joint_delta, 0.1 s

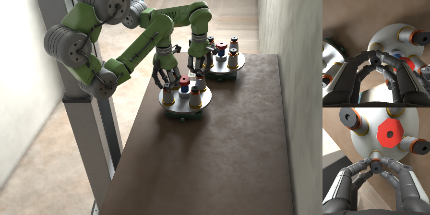R joints -50 -63 74 99 125 141 -150, 220 -31 150, 0 0 -100, 82 -57 0, 16, tips 18 -16 147, 18 16 147, -18 16 147, -18 -17 147. L joints -28 -51 87 70 129 136 -153, 348 56 148, 0 0 -100, -64 -77 0, 0, tips 19 4 145, 18 -6 145, -18 -5 145, -18 5 145. Torso joints 821. Base. Camera 361 -1171 960, -12 77 -63, 99 8 -8

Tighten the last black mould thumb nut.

R500501500500498503508491t500505500i500496500m500496500r500504500 L500499504500496506505504t499510501i500493501m500491501r500509501 B500500500
